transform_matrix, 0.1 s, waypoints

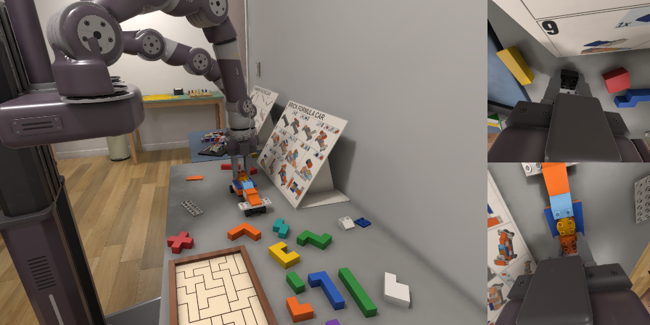R 423 -50 85, -1 -1 -100, -99 11 1, 30. L 566 194 16, 0 0 -100, -47 -88 0, 31. Base. Camera 91 -806 447, 38 85 -37, 91 -42 -3
right matrix: -0.114 -0.993 -0.009 0.423 -0.993 0.114 -0.008 -0.050 0.008 0.008 -1.000 0.085; gripper: 0.030
left matrix: 0.884 -0.467 -0.005 0.566 -0.467 -0.884 0.000 0.194 -0.004 0.002 -1.000 0.016; gripper: 0.031
base: 0.000 0.000 0.000

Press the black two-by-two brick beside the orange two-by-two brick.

right matrix: -0.112 -0.994 -0.005 0.423 -0.994 0.112 -0.002 -0.050 0.003 0.005 -1.000 0.083; gripper: 0.000
left matrix: 0.883 -0.468 -0.004 0.566 -0.468 -0.883 -0.001 0.195 -0.003 0.002 -1.000 0.016; gripper: 0.000
